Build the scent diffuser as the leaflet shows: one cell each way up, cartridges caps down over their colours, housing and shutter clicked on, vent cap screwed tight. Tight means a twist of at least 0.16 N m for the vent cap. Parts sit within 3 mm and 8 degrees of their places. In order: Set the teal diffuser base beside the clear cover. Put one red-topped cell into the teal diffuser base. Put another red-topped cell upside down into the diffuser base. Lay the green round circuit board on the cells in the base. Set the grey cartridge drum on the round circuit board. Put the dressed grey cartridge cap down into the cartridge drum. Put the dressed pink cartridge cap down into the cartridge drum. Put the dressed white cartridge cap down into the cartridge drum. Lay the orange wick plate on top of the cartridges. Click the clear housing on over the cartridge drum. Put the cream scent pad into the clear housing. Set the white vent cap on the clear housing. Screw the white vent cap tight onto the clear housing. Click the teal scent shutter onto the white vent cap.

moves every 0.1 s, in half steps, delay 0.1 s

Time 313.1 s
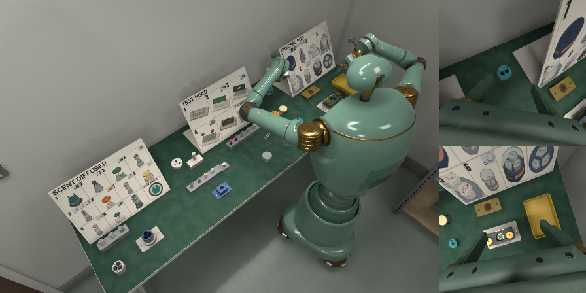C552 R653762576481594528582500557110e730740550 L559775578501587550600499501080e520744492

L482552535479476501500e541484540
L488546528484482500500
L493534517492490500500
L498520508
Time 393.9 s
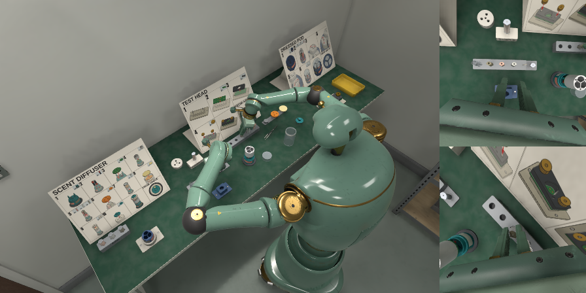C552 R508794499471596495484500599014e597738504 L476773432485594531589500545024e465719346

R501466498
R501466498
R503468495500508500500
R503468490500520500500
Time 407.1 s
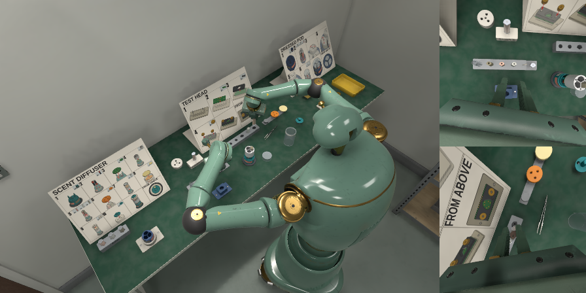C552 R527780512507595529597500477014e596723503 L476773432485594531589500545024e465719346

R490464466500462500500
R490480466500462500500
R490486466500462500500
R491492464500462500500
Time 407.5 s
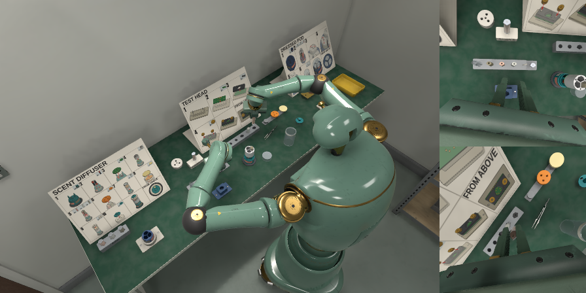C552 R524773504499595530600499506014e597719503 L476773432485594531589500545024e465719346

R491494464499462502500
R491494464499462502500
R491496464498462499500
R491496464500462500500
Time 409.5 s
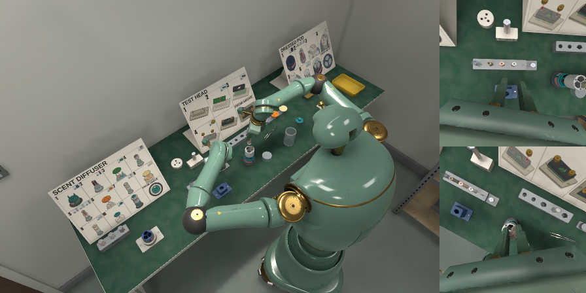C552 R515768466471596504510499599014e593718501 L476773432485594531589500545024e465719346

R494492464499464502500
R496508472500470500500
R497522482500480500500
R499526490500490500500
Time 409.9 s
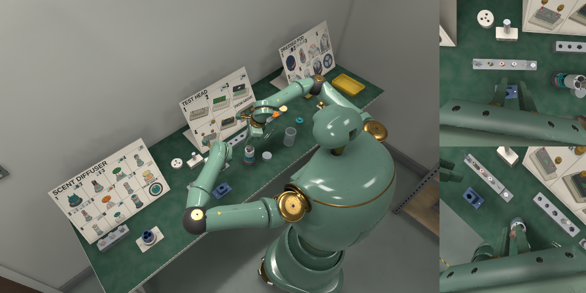C552 R513769460471596497486499599014e591720500 L476773432485594531589500545024e465719346

R500518496
R501510498
hold
hold
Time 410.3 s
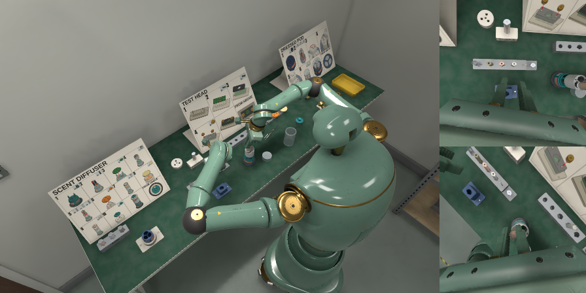C552 R513773459471596496483499599014e591721500 L476773432485594531589500545024e465719346

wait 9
R502500501
R504502505501500498500
R508506507
R506508506
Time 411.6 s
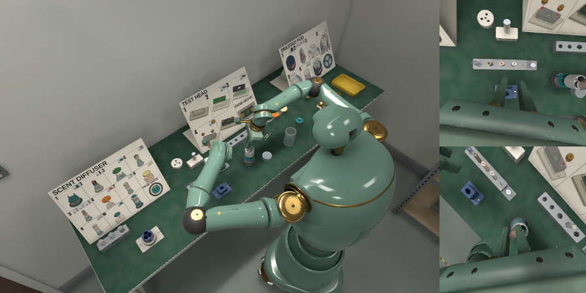C552 R514773460472596496483499599014e591721500 L476773432485594531589500545024e465719346

R503510502
R502510501
R502510501
R502510501
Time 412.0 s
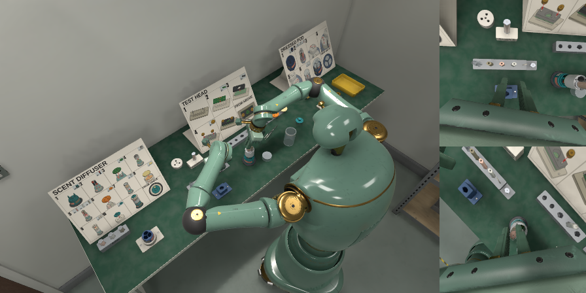C552 R514775460472596496483499599014e592723500 L476773432485594531589500545024e465719346

R502512501
R500516500499500497500
R500522500
R500500500500500500500
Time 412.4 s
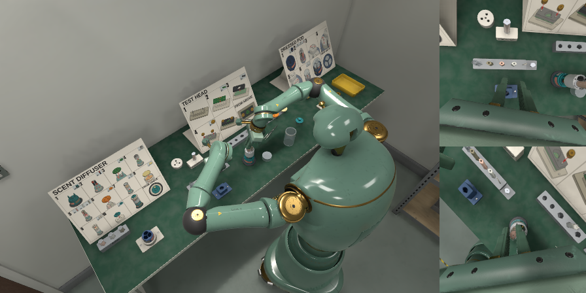C552 R514775460471596496483499599014e592723500 L477773432485594531589500545024e465719346

R502500501501500498500
hold
hold
hold
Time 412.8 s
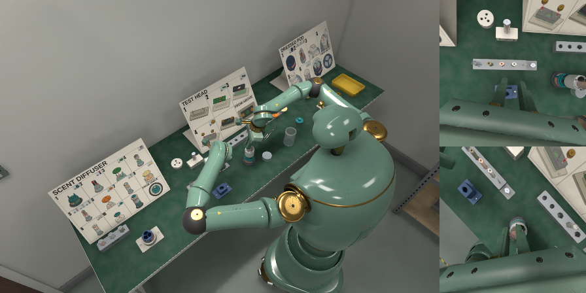C552 R514775460472596496483499599014e592723500 L476773432485594531589500545024e465719346

hold
R503502499499500497500
R503506499
R503508499
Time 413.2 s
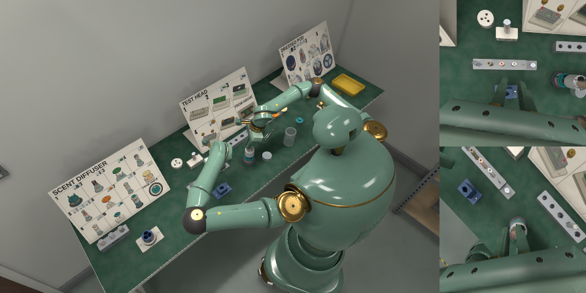C552 R514775460472596496483499599014e592723500 L476773432485594531589500545024e465719346

hold
R503510499
hold
hold
R503500499
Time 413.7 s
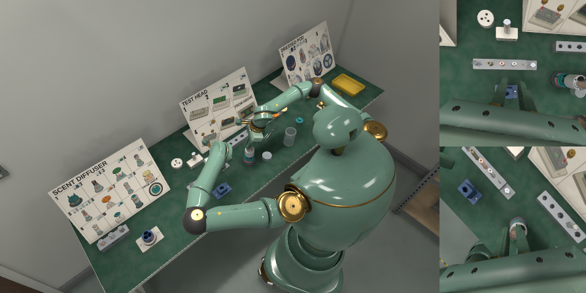C552 R514775460472596496483499599014e592723500 L477773432485594531589500545024e465719346

R503490499
R498486496
R492484490
R491490488
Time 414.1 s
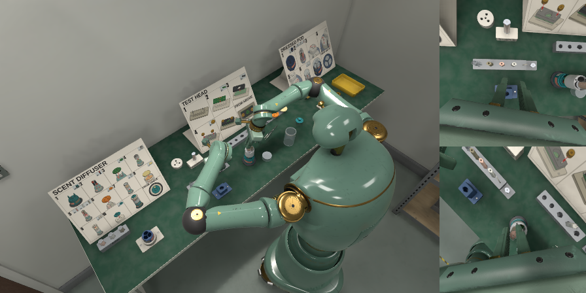C552 R514774460473596496483499599014e591721499 L477773432485594531589500545024e465719346

R493496491
hold
hold
hold
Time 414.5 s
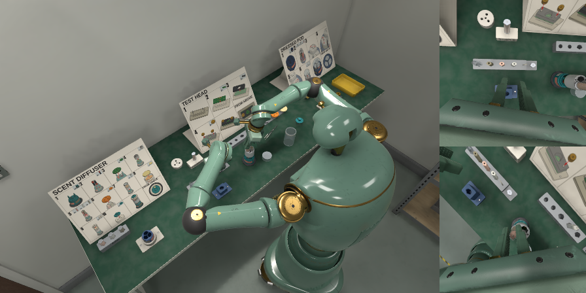C552 R513773458473596496483499599014e590721499 L476773432485594531589500545024e465719346

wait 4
R502500501
R505500503
R509502505
R509502508
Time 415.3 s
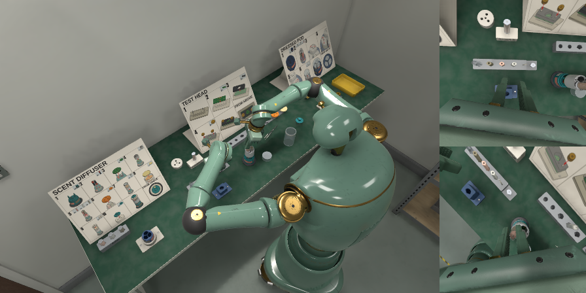C552 R513773459473596496483499599014e591721499 L476773432485594531589500545024e465719346

R508504507501498498500
R505506503
R503508502
R502510501
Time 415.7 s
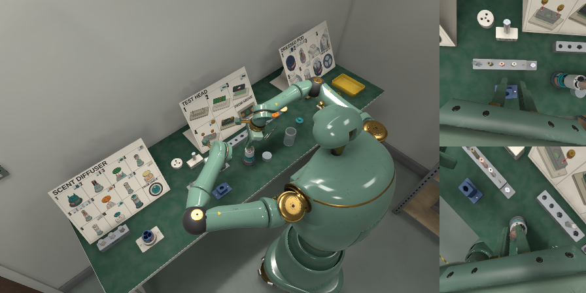C552 R514774460474596496483499598014e591722500 L476773432485594531589500545024e465719346

R502512501
R501512498
R501514498
R500514500
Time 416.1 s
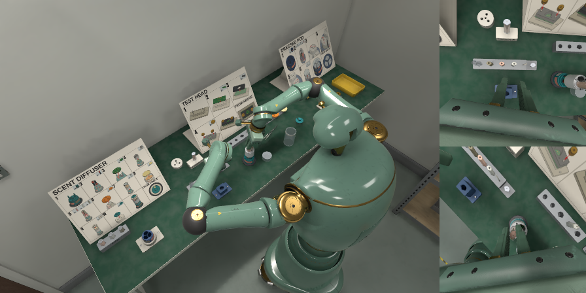C552 R514777460474596496482499598014e591723500 L476773432485594531589500545024e465719346

R502510501
R503508499
R501510498
R500510500
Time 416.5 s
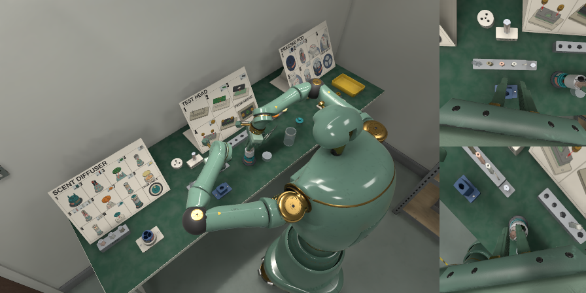C552 R515779460474596496483499598014e591725500 L476773432485594531589500545024e465719346

R500510500
R500510500
R500510500
R502510501
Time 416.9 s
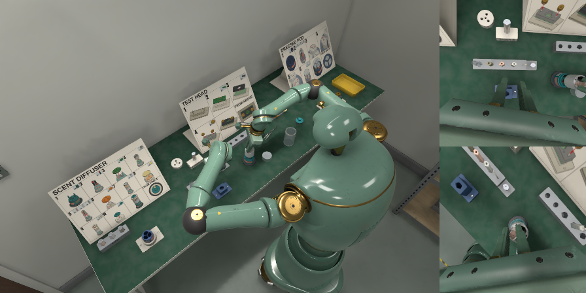C552 R514782460474596496483499598014e591726500 L476773432485594531589500545024e465719346

R503510499
R503510499
R500506500
R500502500
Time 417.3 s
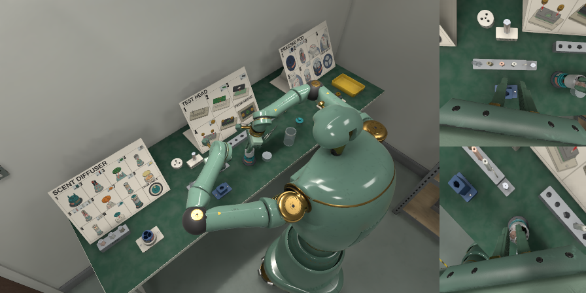C552 R514784460474596496483499598014e591727501 L476773432485594531589500545024e465719346

hold
hold
R501498498500500500510
R501498498500500500508
hold
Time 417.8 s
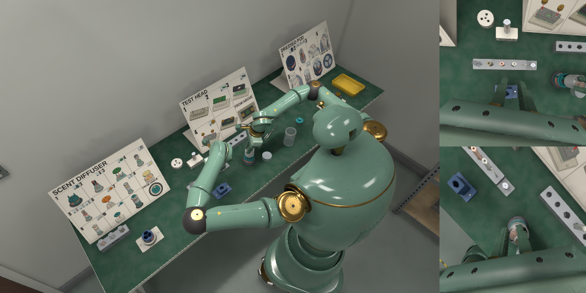C552 R514784460474596496483499598023e591727500 L476773432485594531589500545024e465719346

R500500500
hold
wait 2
R503482499
R502464501500502500500
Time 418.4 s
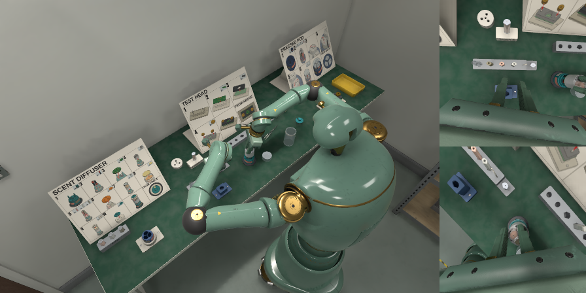C552 R514783460474596496483499598022e591726500 L476773432485594531589500545024e465719346

R503452514500510500500
R504454528499520502500
R504468540499528502500
R505486547500532500500
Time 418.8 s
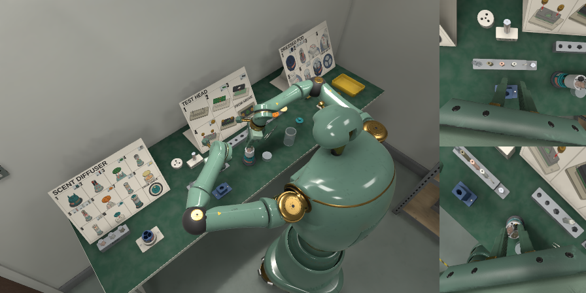C552 R515774465473596499495500600022e594721502 L476773432485594531589500545024e465719346

R504498551500536500500
R506500552501536503500
R507502551501536503500
R507502551502536501500
